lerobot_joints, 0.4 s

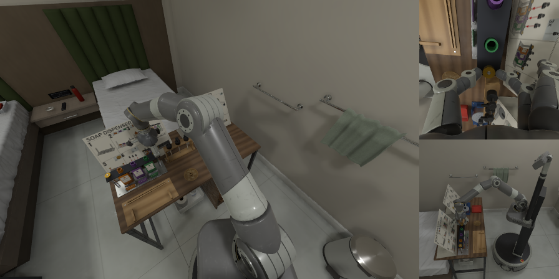R joints -27 46 22 75 -38 72 0, 568 426 148, 1 1 -100, 85 52 1, 29, tips 0 -28 175, 30 107 171, 0 25 177, -30 109 169. Torso joints 761. Base. Camera 19 150 823, 67 -6 -74, -8 -100 0
{"j1.pos": -26.7, "j2.pos": 46.5, "j3.pos": 21.7, "j4.pos": 75.5, "j5.pos": -37.7, "j6.pos": 71.6, "j7.pos": -0.3, "grip.pos": 19, "thumb_x.pos": 0.0, "thumb_y.pos": -27.6, "thumb_z.pos": 174.9, "index_x.pos": 30.3, "index_y.pos": 106.7, "index_z.pos": 170.9, "middle_x.pos": 0.0, "middle_y.pos": 24.8, "middle_z.pos": 176.9, "ring_x.pos": -30.3, "ring_y.pos": 108.6, "ring_z.pos": 169.2, "t1.pos": 760.9, "forward.pos": 0.0, "left.pos": 0.0, "turn_left.pos": 0.0}

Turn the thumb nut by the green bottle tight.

{"j1.pos": -21.9, "j2.pos": 48.6, "j3.pos": 30.4, "j4.pos": 75.1, "j5.pos": -46.0, "j6.pos": 74.0, "j7.pos": -43.3, "grip.pos": 16, "thumb_x.pos": 0.0, "thumb_y.pos": -25.6, "thumb_z.pos": 175.9, "index_x.pos": 30.3, "index_y.pos": 124.7, "index_z.pos": 156.9, "middle_x.pos": 0.0, "middle_y.pos": 22.8, "middle_z.pos": 177.9, "ring_x.pos": -30.3, "ring_y.pos": 124.5, "ring_z.pos": 157.2, "t1.pos": 761.1, "forward.pos": 0.0, "left.pos": 0.0, "turn_left.pos": 0.0}
